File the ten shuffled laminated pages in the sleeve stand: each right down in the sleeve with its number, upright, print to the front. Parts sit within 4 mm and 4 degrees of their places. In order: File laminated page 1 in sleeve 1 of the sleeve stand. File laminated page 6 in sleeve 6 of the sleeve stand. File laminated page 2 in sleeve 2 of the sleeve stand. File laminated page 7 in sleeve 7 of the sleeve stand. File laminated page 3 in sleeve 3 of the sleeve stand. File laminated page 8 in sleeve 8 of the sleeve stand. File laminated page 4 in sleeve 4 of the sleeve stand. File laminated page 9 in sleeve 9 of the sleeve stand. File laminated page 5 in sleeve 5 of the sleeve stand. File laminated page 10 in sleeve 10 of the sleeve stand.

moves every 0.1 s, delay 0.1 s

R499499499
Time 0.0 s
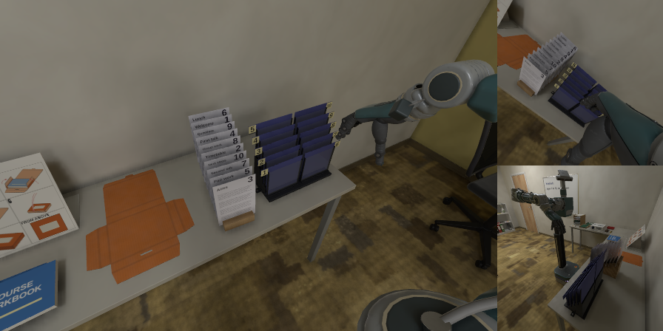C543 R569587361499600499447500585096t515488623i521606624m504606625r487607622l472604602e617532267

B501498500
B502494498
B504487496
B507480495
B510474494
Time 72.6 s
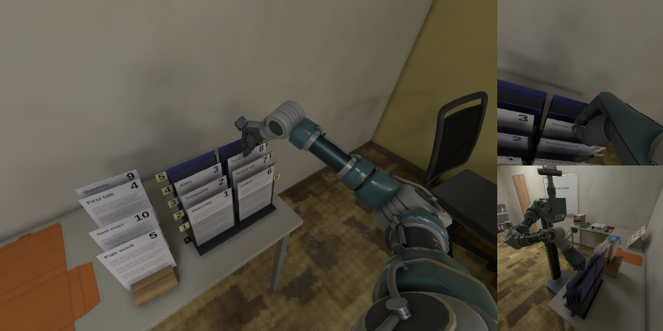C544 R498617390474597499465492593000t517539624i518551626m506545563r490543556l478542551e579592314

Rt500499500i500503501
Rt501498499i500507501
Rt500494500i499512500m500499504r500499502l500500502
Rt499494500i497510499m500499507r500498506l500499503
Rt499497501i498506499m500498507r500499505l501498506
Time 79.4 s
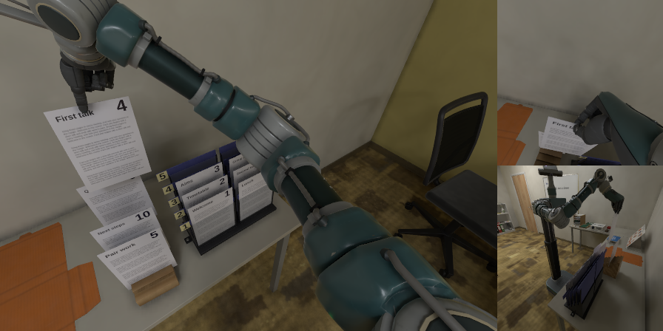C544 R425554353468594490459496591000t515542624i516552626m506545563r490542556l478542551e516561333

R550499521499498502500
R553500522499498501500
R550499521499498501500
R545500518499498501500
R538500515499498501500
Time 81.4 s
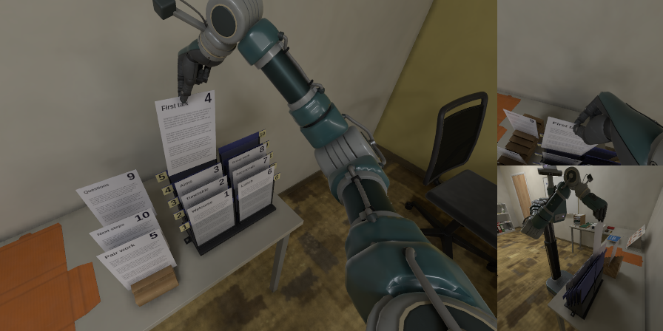C544 R464560371464592485455496589000t515542624i516552626m506545563r490543556l478542551e550572333

R500517497501503499500
R500519498
R500516498502500501500
R500510498505500504500
R501508498506500505500
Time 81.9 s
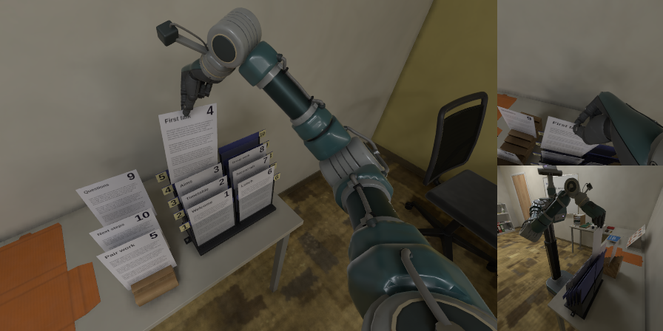C544 R464568371463592489457494590000t515542624i516552626m506545563r490543556l478542551e553577331

R501510499504500503500
R503512501
R506514504
R503516502501501499500
R495520496502502496500
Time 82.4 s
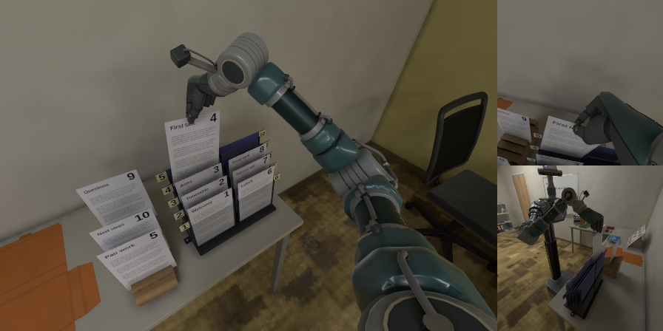C544 R466576373460591494458488590000t515542624i516552626m506545563r490543556l478542551e559583328

R487527492502502493500
R485535492501501493500e494509498
R488540493501501494500e498512496
R493543495501500496500e502515493
R496540496501500498500
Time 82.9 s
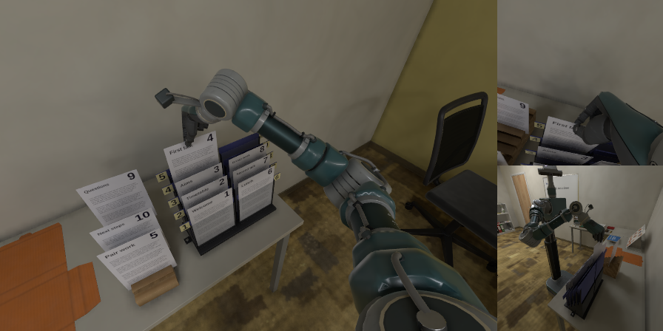C544 R461596370470595497459490590000t515542624i516552626m506545563r490543556l478542551e557588326

R498532498500500499500
R499523498
R499514498
R500507498
hold
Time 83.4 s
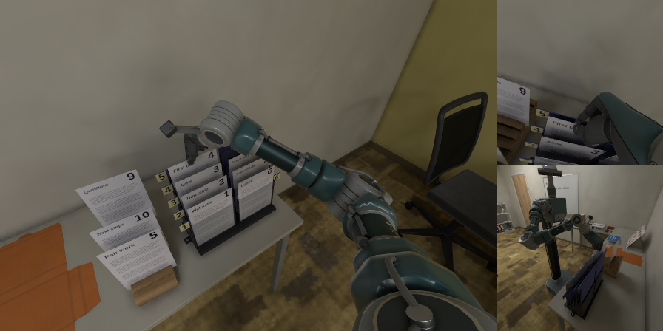C544 R460607370471596496458491591000t515542624i516552626m506545563r490543556l478542551e558593324

hold
hold
R499500499t501505499i501494498
R499501499t501500500i500499500
Rt500499500i500501500
Rt500499500i500501500
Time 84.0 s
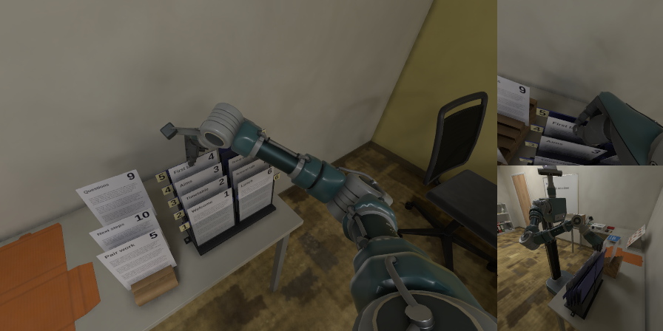C544 R460608370471596496459491591000t515540624i516554626m506545563r490543556l478542551e558593323

Rt500498499i499504500
Rt500498500i499505500
Rt501494499i499511499m500499504r500499504l500498503
Rt501494500i499511499m500498507r500499503
Rt500497500i499506499m500498505r500498507l501498506
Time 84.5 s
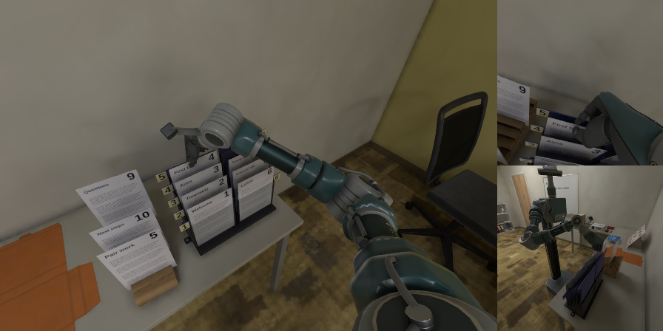C544 R460608370471596496459491591002t515534624i516559625m506544567r490542558l478540553e558593323

Rm500500505r500499504l501500504
R500498498i500499500m500501505l501500502
R500495498m500501504r500500502l500500502
R499488498i500499500
R496481498m500500501r500500502
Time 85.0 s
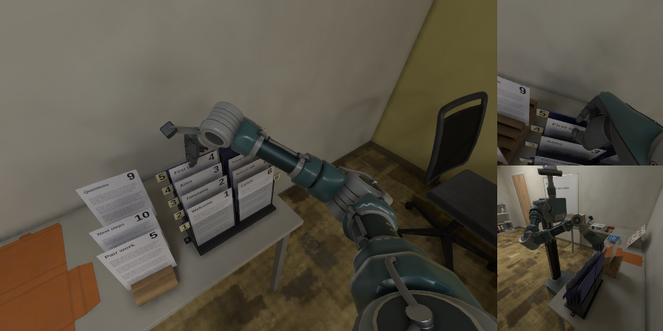C544 R460607370471596496459491591004t515533624i516561625m506544573r490541563l479540557e558593324

R486473494r500500502l500500501
R474470490499501500500l500500501
R458478485
R447489482498501500500r500499501
R442495480l501499501
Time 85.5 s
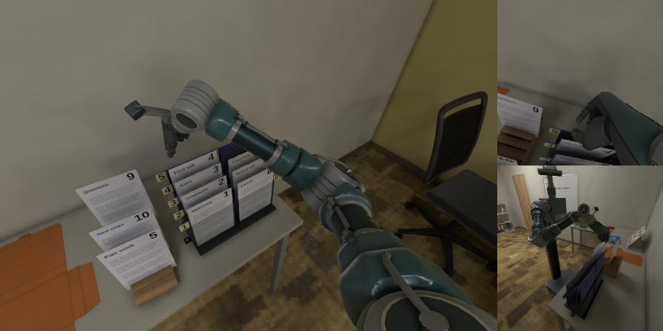C544 R446595365471595495459492591004t515533624i515561626m506544574r490541565l478540559e545589328

R443498480499501501500e450494501
R445499481499501501500
R449499482499501501500
R455501484499501500500
R462504487
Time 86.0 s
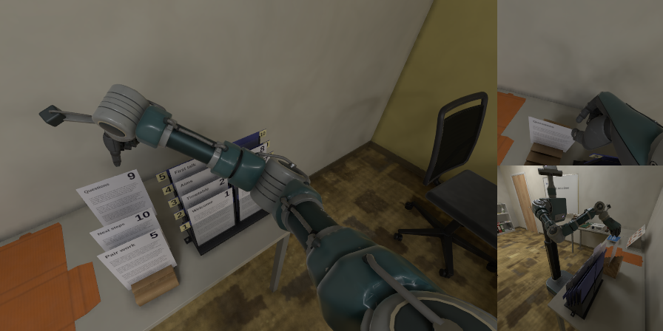C544 R417594355470595493461495592004t515533624i515561626m506544574r490540566l479539560e518587327

R473508490
R482510493500500501500
R491508496
R497505498
hold
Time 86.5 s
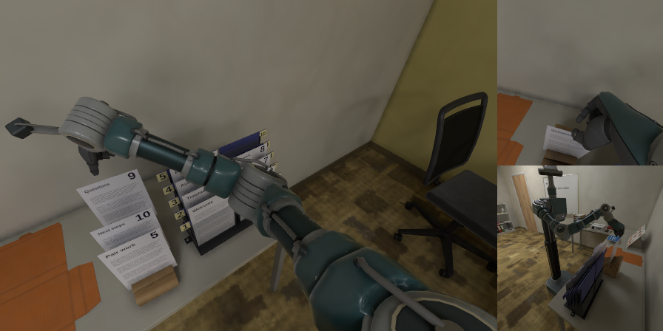C544 R406598352470595492461495592004t515533624i515561626m506544574r490540566l479539560e507587324

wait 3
R500500498
hold
R500500498
hold
hold
R500509498
R500519497499500500500
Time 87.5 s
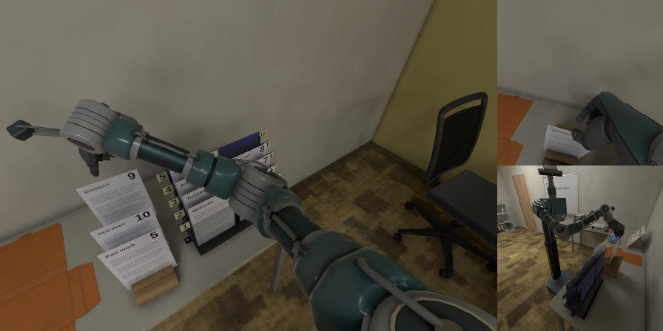C544 R406599352469595492461495592004t515533624i515561626m506544574r490540566l479539560e507587324

R501521498
R501518499
R500516498e504505499
R500514498
R500508498
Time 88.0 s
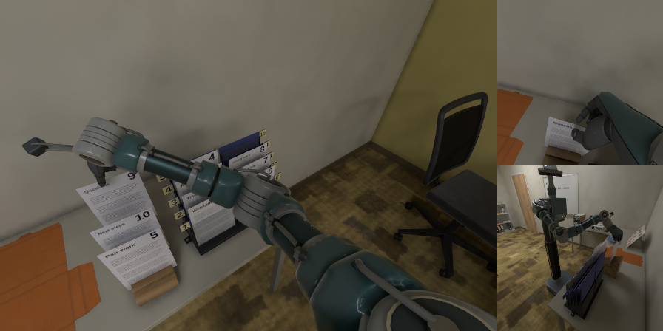C544 R406609351469595491461496592004t515533624i515561626m506544574r490540566l479539560e510592322

hold
hold
Rt500502500i500497500
Rt500504500i500495500
Ri501495500
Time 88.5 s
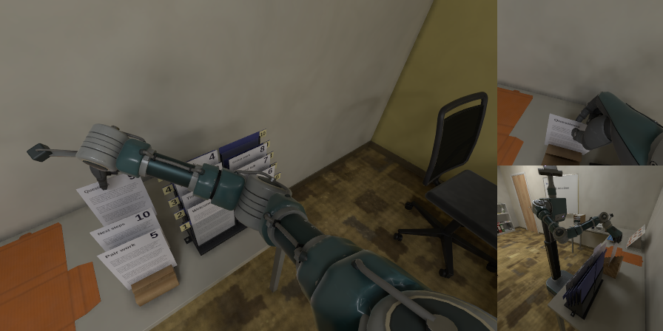C544 R407611351469595491461496592002t515534624i516559626m506544574r490540566l479539560e510592322

Rt500504500i501494500
Rt500504500i501494500
Rt500504500
Rt500504500
R500495499t500503499i500496499
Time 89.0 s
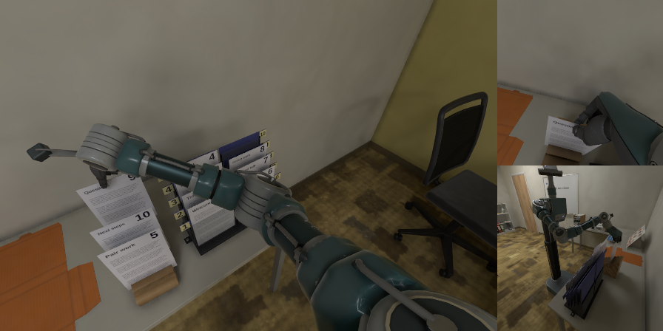C544 R407611351469595491461496592000t515539625i517552626m506544574r490540566l479539560e510592322

R500490499t501507497i501492497m500500498r500501498l500501498
R499481498t502511495i502488495m500500497r500500497l500500497
R499472498m500500497l501500497
R500461498i502489496m500500497r500500497l501500497
R500453498m500500497r500500497
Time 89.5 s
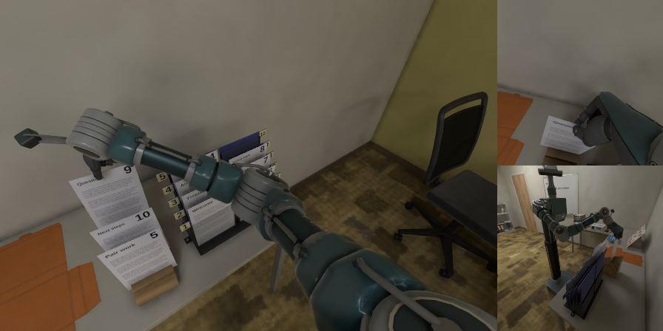C544 R407601352469595491461496592000t515540624i517551625m506544571r491540563l479539557e508589323

R500445498m500500497l500500498
R501441499m500500497r499500497l500500498e489465507
R506440503e493462508
R512440507m500500497r500501497l500501498
R518440513e503461508
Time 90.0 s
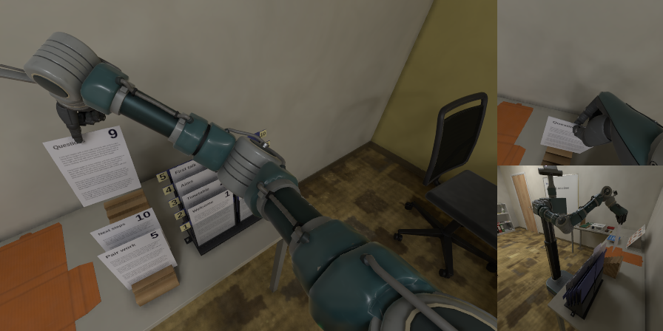C544 R409567354470595491461496592000t515540624i517550625m506544566r490540559l479540553e503569328

R522440518500499501500m500500497r500501498l500501498e510455510
R529442524e515458509
R535447529e515464506
R540456533499499501500m500501499r500501499l500501499e519473505
R545466535e523480505
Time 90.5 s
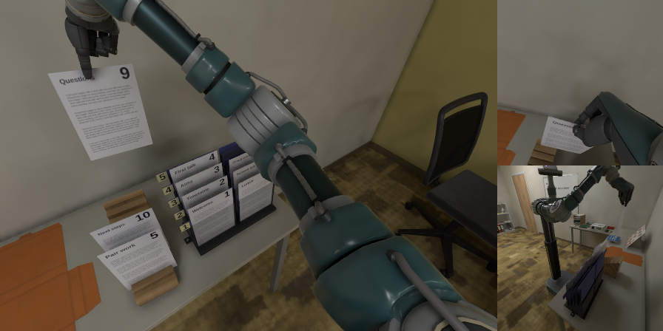C544 R426538369468594490460496592000t515540624i517550625m506544563r490541557l478541551e511548332

R549478536500499501500e528489506
R551488533500499501500r499502499e531497506
R553495530500499501500e533501506
R555498526500499501500
R557500521500498501500
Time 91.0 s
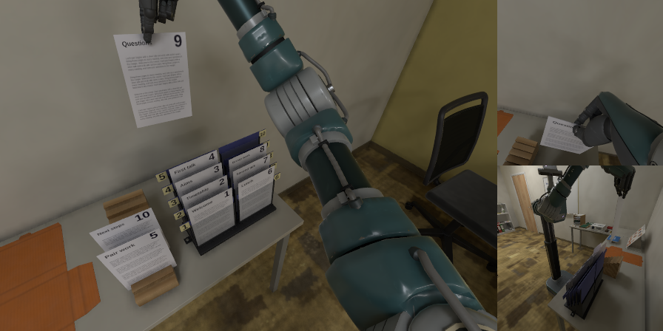C544 R454532387467594489458496591000t515540624i517550625m506545563r490543556l478542551e528546335

R558501517500498501500
R558504513499499501500
R556510510499499501500
R550520506500499501500
R543529503500499501500
